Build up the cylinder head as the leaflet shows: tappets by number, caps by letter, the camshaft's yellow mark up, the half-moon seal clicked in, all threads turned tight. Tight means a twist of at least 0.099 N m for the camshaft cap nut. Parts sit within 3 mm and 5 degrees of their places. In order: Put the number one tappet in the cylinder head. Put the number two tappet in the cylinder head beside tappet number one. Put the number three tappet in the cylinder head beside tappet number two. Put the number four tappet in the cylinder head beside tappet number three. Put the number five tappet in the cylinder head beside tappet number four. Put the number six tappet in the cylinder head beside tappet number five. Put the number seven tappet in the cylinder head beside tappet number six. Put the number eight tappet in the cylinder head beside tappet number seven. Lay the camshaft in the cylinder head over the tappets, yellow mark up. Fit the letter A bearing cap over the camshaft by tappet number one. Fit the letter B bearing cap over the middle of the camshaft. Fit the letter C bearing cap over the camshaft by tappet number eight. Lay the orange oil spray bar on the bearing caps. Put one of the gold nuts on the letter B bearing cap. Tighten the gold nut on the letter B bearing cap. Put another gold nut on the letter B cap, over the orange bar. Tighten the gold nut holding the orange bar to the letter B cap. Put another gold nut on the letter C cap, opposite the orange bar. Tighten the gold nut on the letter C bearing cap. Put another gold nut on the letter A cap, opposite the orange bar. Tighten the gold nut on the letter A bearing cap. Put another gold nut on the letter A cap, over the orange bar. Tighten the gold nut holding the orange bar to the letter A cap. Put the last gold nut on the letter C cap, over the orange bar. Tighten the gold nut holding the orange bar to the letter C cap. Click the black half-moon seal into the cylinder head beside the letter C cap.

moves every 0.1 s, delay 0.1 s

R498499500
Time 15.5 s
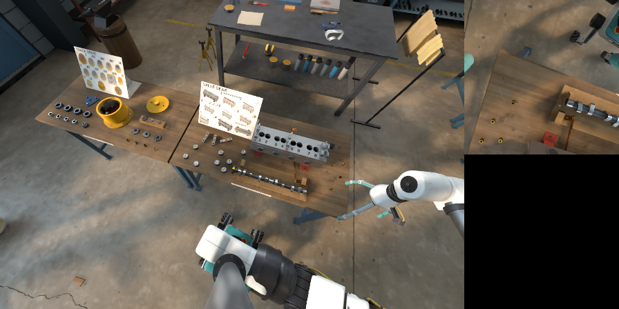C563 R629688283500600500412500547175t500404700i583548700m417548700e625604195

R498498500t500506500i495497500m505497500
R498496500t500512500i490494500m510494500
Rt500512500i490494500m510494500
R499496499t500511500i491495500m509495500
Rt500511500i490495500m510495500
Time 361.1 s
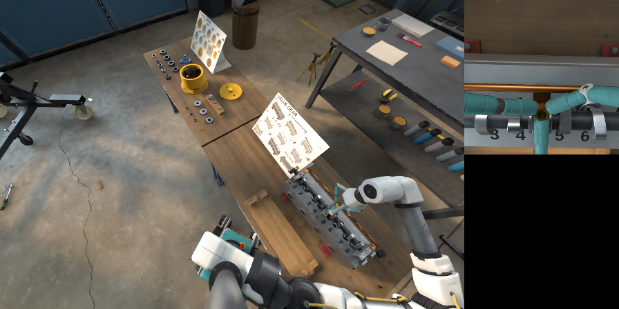C563 R618709285500600499505499400009t500490666i510506667m490505667e638653202

R498498499500576499500
R498498499500576499500
R498498500500576499500e500498497
R498498500500577499500
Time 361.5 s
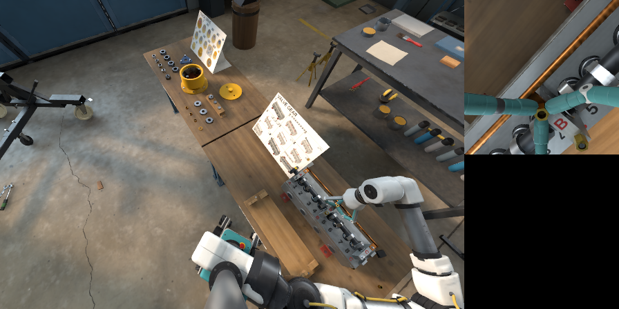C563 R618709285500600499421499438009t500490666i510505667m490505667e638654202

R498498500500577499500
R498498500500577499500
R498498500500576499500
R498498500500576499500i491494494m509497495
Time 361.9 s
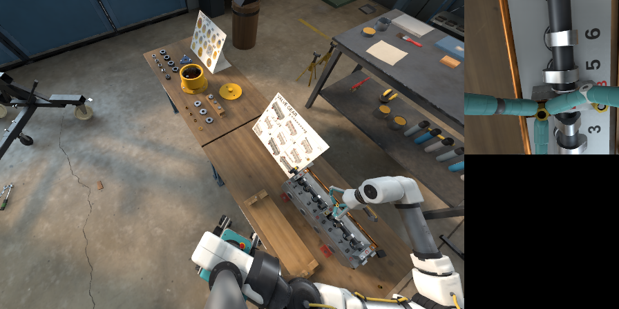C563 R618709285500600499402500519009t500490666i510506667m490505667e638653202

R498498500500576499500e500498495
R498498500500573499500
R498498500500553500500
hold
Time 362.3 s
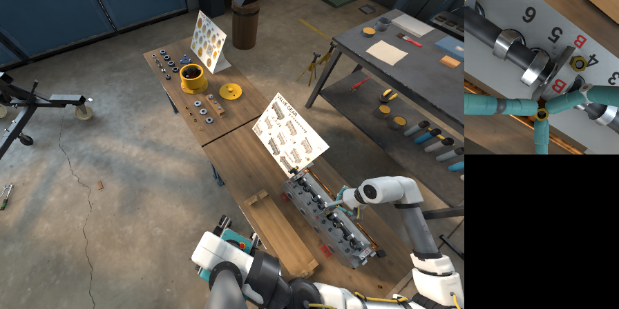C563 R618709285500600499448501586009t500490667i510505667m490506667e638653202

R498498500500511500500
hold
hold
hold
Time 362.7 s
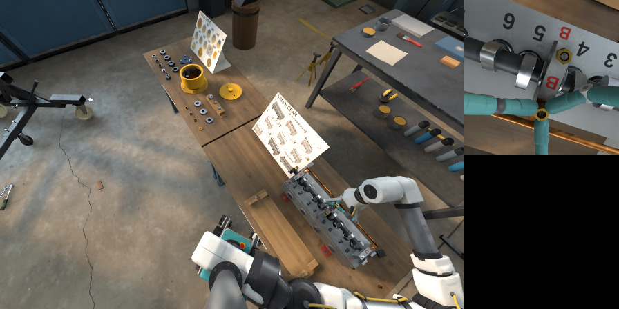C563 R618709285500600499463500593009t500490667i510505667m490506667e638653202

R498496500500494500500t500503498i495497497m505499498
R498495500500486500500t500499500i499500500m501500500
R498495500500466500500i501500500m499500500
R498496500500447500500t500499500i502501500m498501500
R498497499500432500500t500498500i502501500m498501500
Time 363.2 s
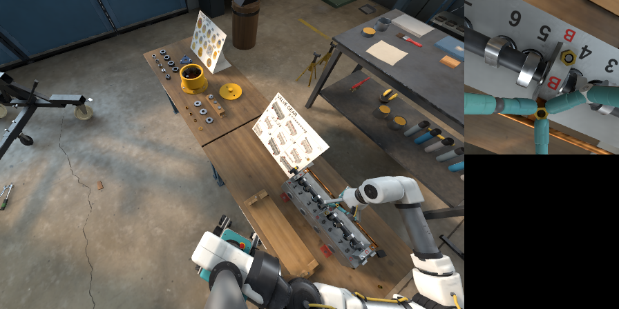C563 R618709286500600500451500587011t500488667i510506668m490506667e638653202

R499498500500426500500t500498500i503502500m498502500
R499499500500424500500t500497500m498502500e500500496
R499499500500424500500t500498499m499501499
R498499499500424500500t500499500i501501500m499500500
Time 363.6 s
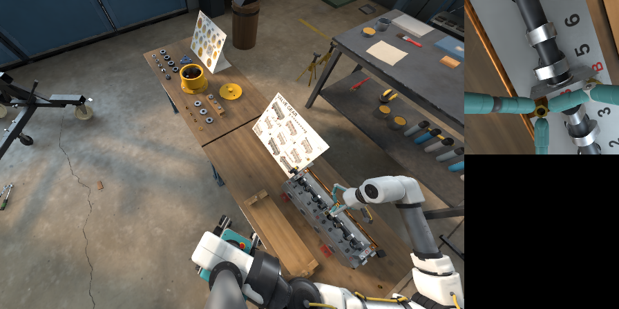C563 R618708286500600500404500527017t500485667i513507668m487508667e638653202

R498498499500424500500m499500500
R498499499500424500500t500499501
R499499500500424500500e500498495
R499499500500424500500
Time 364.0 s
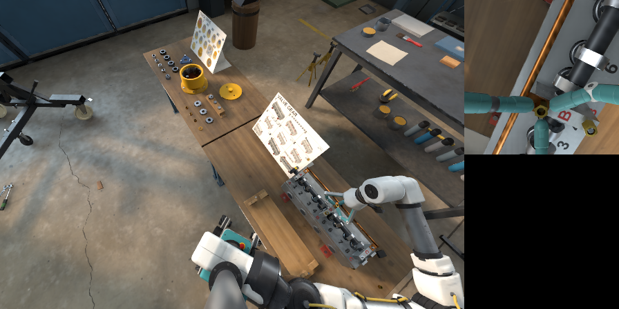C563 R618708285500600499411500454019t500484667i514508668m486508667e638653202

R499499499500424500500
R498498499500423500500
R498499499500423500500
R498499500500423501500
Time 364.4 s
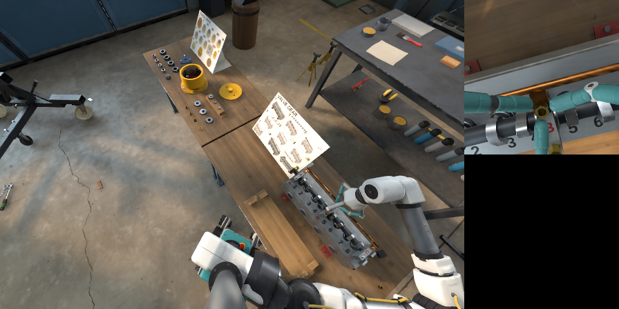C563 R618708285500600499486499401020t500483668i514508668m486508667e638653202

R498499500500424501500
R499498500500424501500e499498498
R499498500500424500500
R499499499500424500500
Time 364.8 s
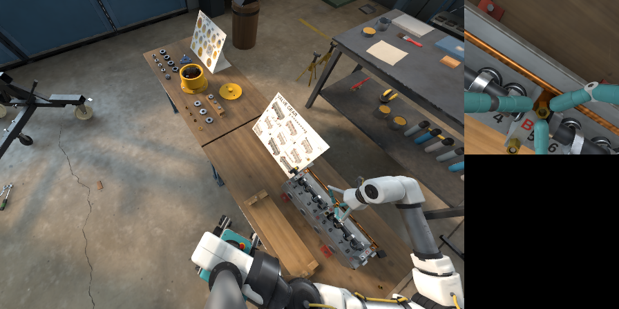C563 R618708285500600499566500425020t500483668i514508668m486508667e638653202

R498499499500424500500
R498499500500424500500
R498498500500424501500
R498498500500423501500
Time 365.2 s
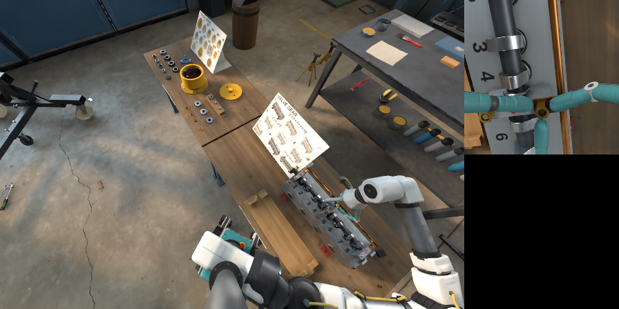C563 R618709286500600499600500500020t500483668i514508668m486508667e638654202

R499499499500427501500
R499499499500447500500e500499495
hold
hold
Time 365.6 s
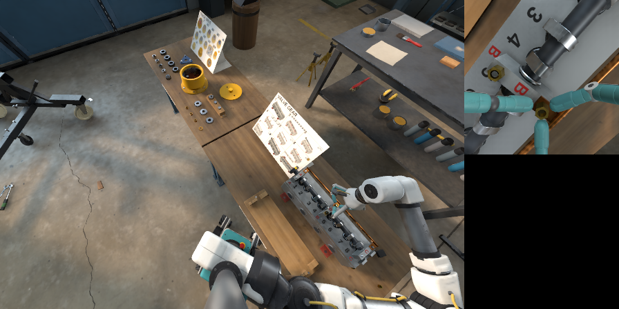C563 R618709285500600499569501572020t500483668i514508668m486508667e638655202

R498498500500497500500
hold
R499499500
hold
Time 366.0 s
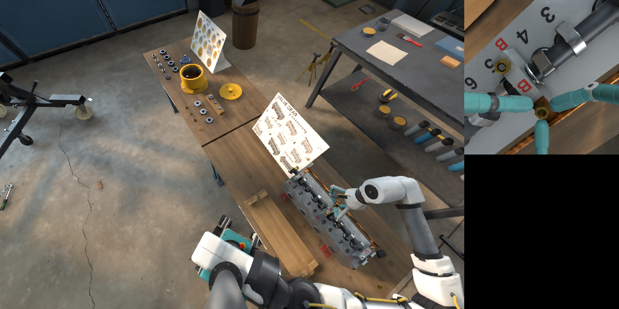C563 R618708285500600500562500578020t500483668i514508668m486508667e638653202

hold
R498501500500506500500t500505500i496497500m504498501
R498502499500514500500
R498502499500535499500t500505500i496497500m504498500
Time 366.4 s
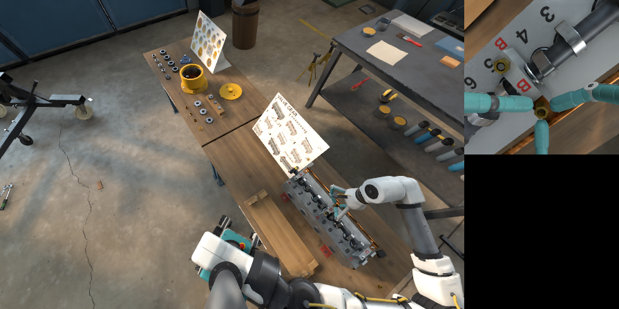C563 R618708285500600500563500578018t500484668i513508668m486508667e638653202

R499501499500555499500t500505500i495498500m501499500
R498500500500570499500t500501499i498500499m502498499
R499499500500577500500t500504497i494498497m505496497e499498498
R499499500500579500500t500506495i492495494m509494494
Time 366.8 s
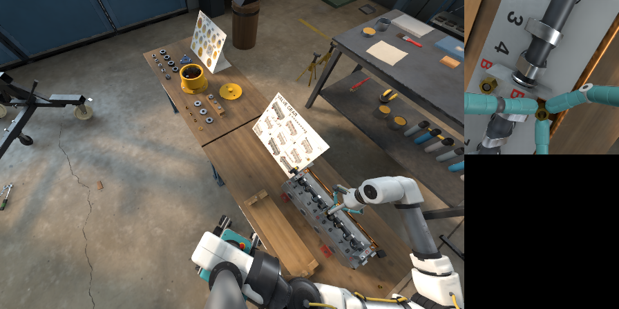C563 R618709285500600499592500538011t500489668i510506668m489507668e638654202

R499499499500579500500t500507495i491494494m510494494
R498499499500579499500t500507496
R498499499500579499500
R498498499500580499500
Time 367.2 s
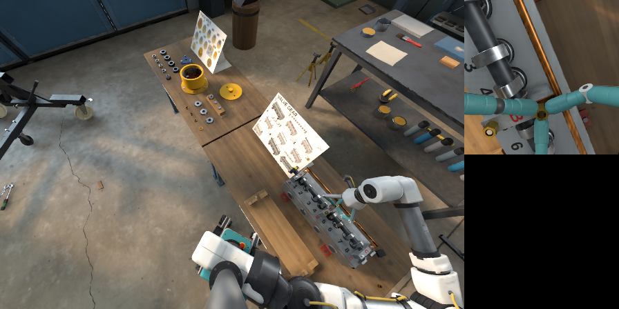C563 R618710286500600499588500453009t500490666i510505667m490506667e638654202

R498498499500580499500e500498496
R498498500500580499500
R498498500500579499500
R498498500501579499500
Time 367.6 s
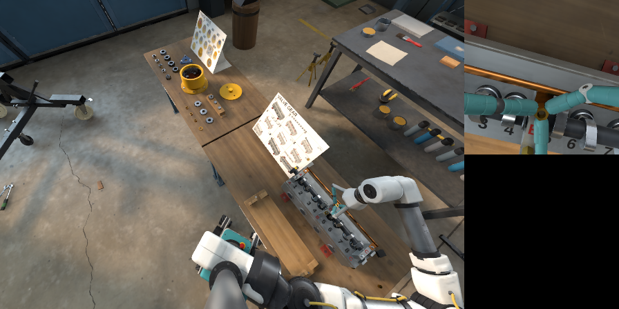C563 R618710285500600499518499402009t500490666i510505667m490505667e638654202

R498498500501579499500
R498498500500579499500
R498498500500575499500e500498497
R498498500500555500500
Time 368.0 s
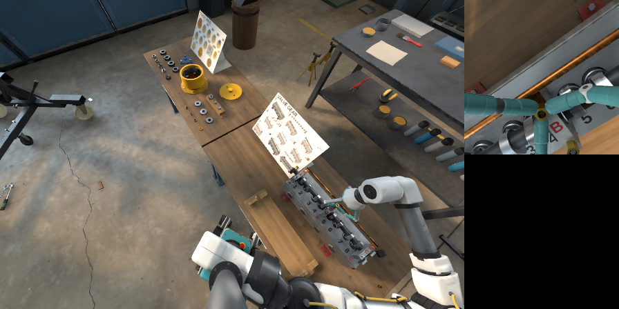C563 R618710286500600500436500424009t500490666i510505667m490505667e638654202

Rt500506497i490494494m509496495
R498498500500512500500
Rt500504498i493496496m506498497
hold
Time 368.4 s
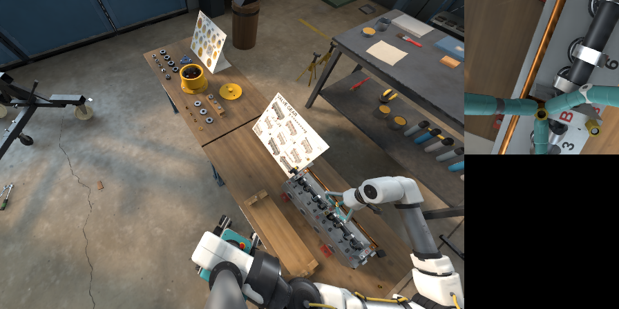C563 R618709285500600500408499462009t500489666i510505667m490505667e638653202

Rm507498497
R498498500500501499500t500510494i487492491m513495492
R498498500500504499500t500515490i480489485m519491487
R498498500500509499500i481489486m519491488
R498498500500516500500t500513492i482489487m518492489
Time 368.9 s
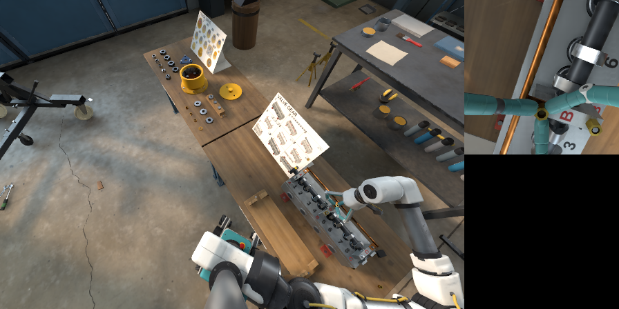C563 R618709286500600499407500464009t500490666i510506667m490505667e638653202

R498498500500521500500t500514491i481487485m520491487
R498498500500524500500t500516489i479486483m523490485
R498498500500525499500t500518488i476484481m525489483
R498497500500525499500
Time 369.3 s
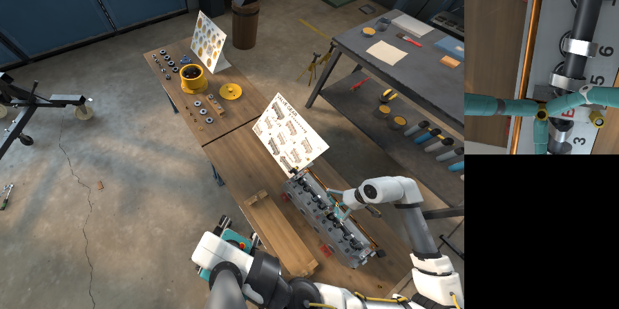C563 R618710286499600499401499483008t500490665i509506667m490505666e638653202

R498497500500525499500
R498497500500524499500
R498497500500525499500
R498497500500525499500
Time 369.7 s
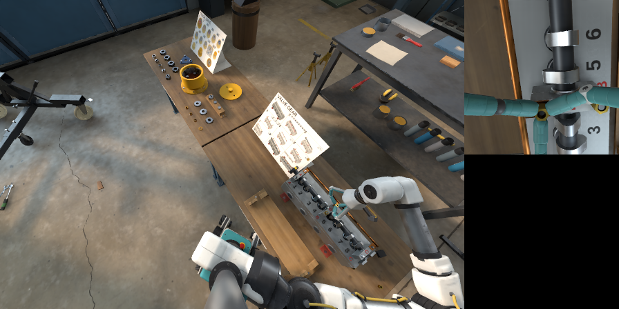C563 R618710285500600500401500511008t500491665i509506667m490505666e638654202

R498497500500525499500
R498497500500524499500
R498497500500524499500m526490483
R498497500500525500500
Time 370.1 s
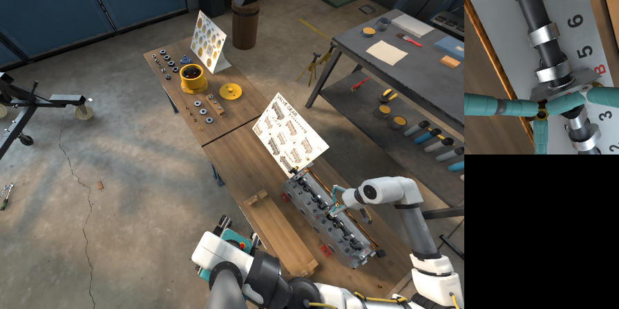C563 R618710286500600500408500538008t500490665i509506667m490505666e638654202

R498497500499525500500
R498497500499525500500i477483480m526491483
R498497500499525499500
R498497500500525499500t500514492i481486484m522493487e500498496
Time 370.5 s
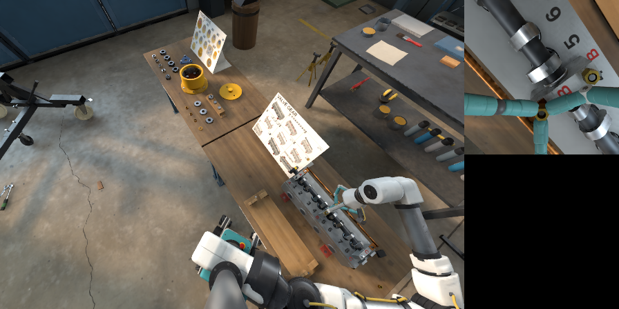C563 R618710286499600500422500562008t500490665i509506667m490505666e638654202

R498497500500525499500
R498497500500525499500t500516491i478485482m524492485
R498498500499520500500t500518488i476484479m526490482
R498498499499513500500
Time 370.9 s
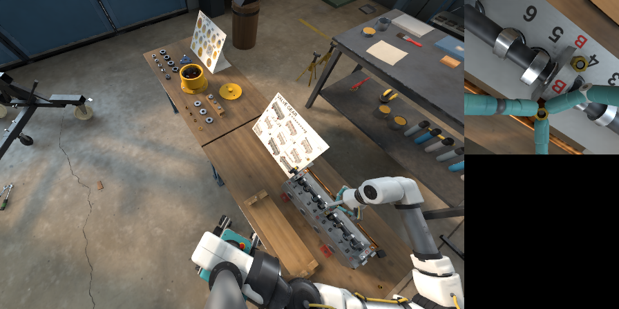C563 R617709285500600500442500581009t500490666i510505667m491506667e637653201

hold
R498497499500502499500
hold
hold
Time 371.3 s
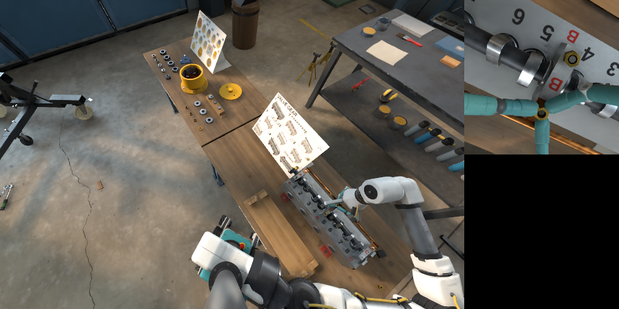C563 R617709285499600500451500587009t500490666i510505667m491506667e637653201

R498496499500495499500t500514492i480488486m520492488
R498495499500486500500t500505498i492495496m507497497
R498495500500467500500t500499500i500500501m500500501
R498495500499449500500t500499500i501500500m499501500
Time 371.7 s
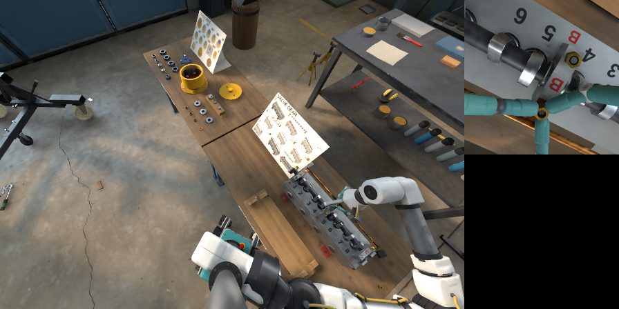C563 R617709285500600500447500585009t500490666i510505667m491506667e637653201

R498496500500436499500t500498499i503501499m499501499e500499498
R498498500500430500500t500498499i503501499m498502499e500499497
R498499500500428500500t500497499i503501499m497502499
R498499499500431500500i502501500
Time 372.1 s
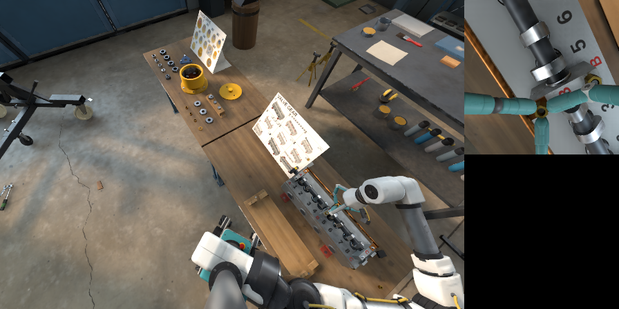C563 R618708285500600500407500538014t500487666i512506667m489507667e638653201

R498499500500449500500
Rt500499501i501501500
R499499499m499500501
Rt500499502
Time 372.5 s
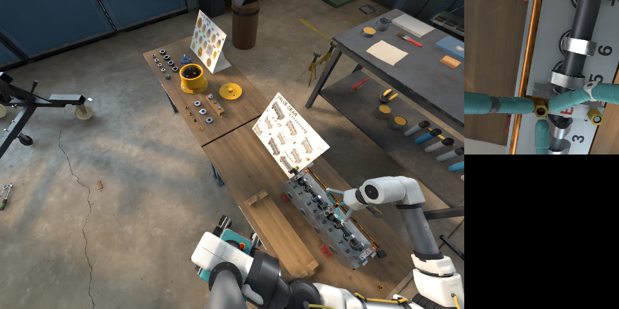C563 R617708285500600500403500476019t500485666i514507667m486509667e638653201

hold
hold
R498500500500502500500t500505500i496498501m504497500
R498501500500504500500
R498501500500511499500t500505500i496498500m504497500
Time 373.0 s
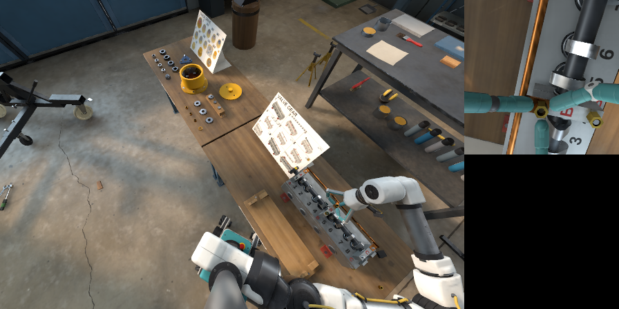C563 R618708285500600500403500474019t500485668i514507667m486508668e638653201

R499500500500517499500t500500499i495498500m505498500
R498499499500522499500t500499500i495498500m505498500
R498499499500524500500t500504497i496498497m504498497
R499499499500525500500t500514492i487493490m512492490
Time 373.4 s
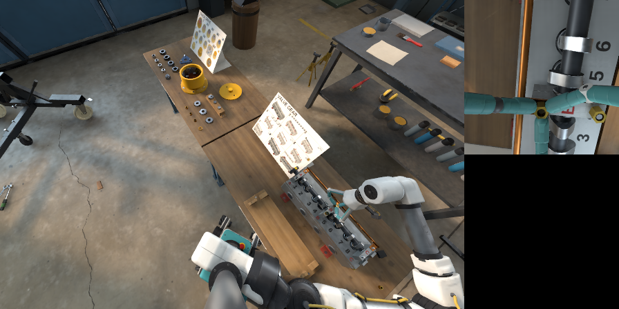C563 R618708285500600500401500487010t500488667i510505668m491505668e638653201

R499499500500525500500t500521486i479489483m521487483
R499498500500525500500t500522486i475487482m524484481e499496497
R498498499500525500500t500520486
R498498499500525499500t500520487
